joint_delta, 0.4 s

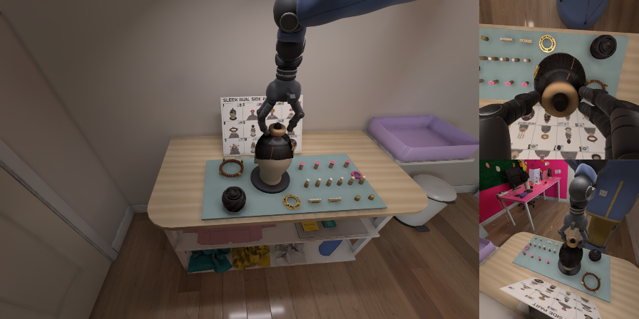R joints 127 16 -119 100 -67 32 66, 754 -5 285, 0 0 -100, -26 97 0, 68, tips 0 -45 176, 15 44 178, -15 46 178. Torso joints 583. Base. Camera 139 13 657, 73 15 -66, 20 -98 0

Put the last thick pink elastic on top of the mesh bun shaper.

R506500502497495507496503t500498500i500502500m500501500 B500500500
